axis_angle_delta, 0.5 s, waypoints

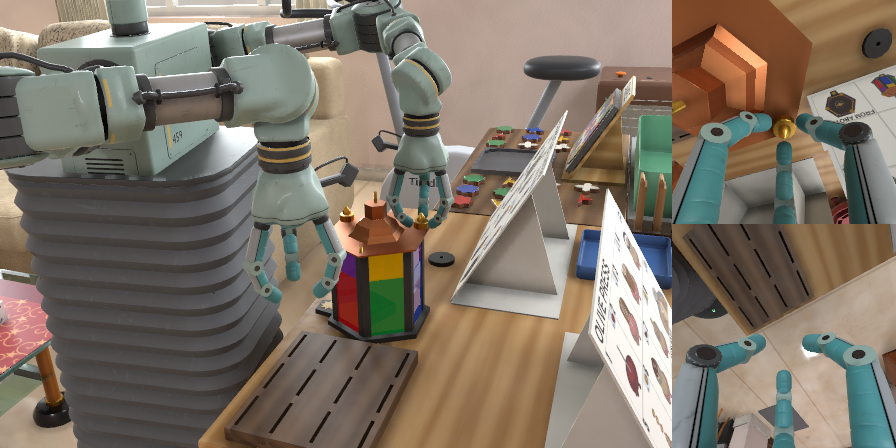R 416 -381 1020, 0 0 -100, 39 -92 0, 44, tips 0 -30 147, 26 15 147, -26 15 147. L 516 2 950, 0 0 -100, -2 100 0, 30, tips 0 23 146, 20 -12 146, -20 -11 147. Base. Camera 664 -1075 1412, -25 88 -40, 97 24 -6

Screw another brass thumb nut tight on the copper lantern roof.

right position: 0.0 0.0 0.0; rotation: -1.00 -0.03 0.02 0.1; gripper: 4.5; thumb: 0.0 0.1 0.0; index: 0.0 0.0 0.0; middle: 0.0 0.0 0.0
left position: 0.0 0.1 -0.5; rotation: 0.01 -0.05 1.00 4.8; gripper: 0.5; thumb: 0.0 -1.1 -0.3; index: -1.2 0.8 -0.4; middle: 1.4 0.8 -0.5
base: -0.1 0.0 0.0
